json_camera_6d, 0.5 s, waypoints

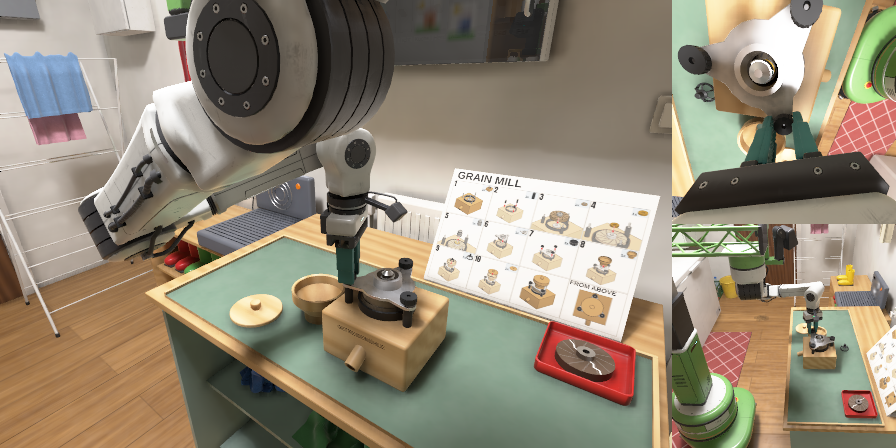R 24 88 682, 3 92 39, -30 38 -88, 26. Camera 516, -3 -92 -38
{"arm": {"position": [0.024, 0.088, 0.682], "rotation": [0.952, 0.092, -0.292, -0.304, 0.376, -0.875], "gripper": 0.026}}

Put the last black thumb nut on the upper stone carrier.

{"arm": {"position": [0.024, 0.090, 0.683], "rotation": [0.700, 0.256, -0.667, -0.714, 0.286, -0.639], "gripper": 0.018}}
